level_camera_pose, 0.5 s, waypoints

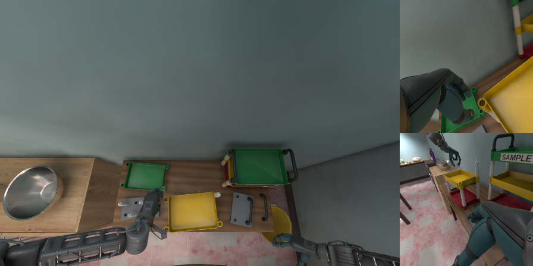R 381 864 -238, -36 78 -50, -71 11 69, 96, tips 15 -12 123, 21 106 124, 4 106 125, -13 107 122. L -189 825 -20, 1 100 1, -1 1 -100, 26, tips 15 -27 124, 24 -68 126, 6 -68 125, -10 -41 66. Base. Head 0 69. Camera 1078, 0 93 36, 100 0 0
R595716190464578450429511569096t500500500i500500500m500500500r500500500 L453706245501600501499501400026t500500500i500500500m500500500r500500500 B500500500 E500500

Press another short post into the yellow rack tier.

L419728242501600500499500400026 E499500
